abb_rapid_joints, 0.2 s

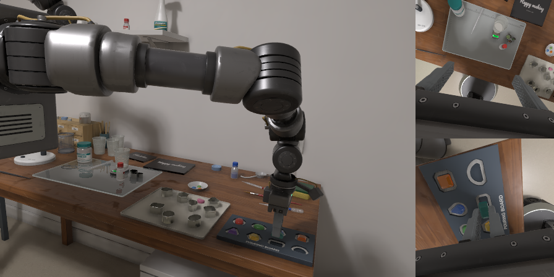R joints 90 59 -120 76 -61 7 10, 499 -555 811, 0 0 -100, -99 -16 0, 15. L joints 143 27 -111 132 -70 25 -153, 425 201 1161, 25 7 -97, 28 -96 0, 110. Torso joints 734. Base. Camera -191 -743 1209, 83 51 -22, 54 -84 6
T_ROB_R: MoveAbsJ [90.4,58.6,-120.3,75.7,-60.9,7.4,9.9], vmax, fine, tool0;
T_ROB_R: g_MoveTo 15.4;
T_ROB_L: MoveAbsJ [142.7,27.4,-110.6,131.8,-70.4,24.7,-152.9], vmax, fine, tool0;
T_ROB_L: g_MoveTo 110.0;
Set_torso [733.9];
Set_base [0.0,0.0,0.0];

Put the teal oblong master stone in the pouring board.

T_ROB_R: MoveAbsJ [89.3,57.5,-122.4,74.6,-58.0,8.0,10.4], vmax, fine, tool0;
T_ROB_R: g_MoveTo 13.3;
